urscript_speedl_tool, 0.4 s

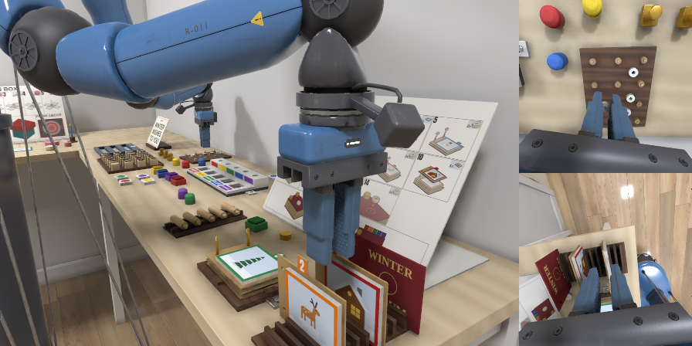R 68 170 350, 0 100 0, -86 0 -51, 19. L -204 257 1380, 0 100 1, -38 -1 92, 13. Base. Camera 317, 0 26 97, 100 2 0

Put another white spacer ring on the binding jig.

speedl(in_tool([0.000, 0.000, 0.000, 0.00, 0.00, 0.00]), a=5) # right
rq_move(203) # right
speedl(in_tool([0.042, -0.267, -0.054, 0.00, -0.01, 0.49]), a=5) # left
rq_move(224) # left
set_base([0.000, 0.000, 0.000])
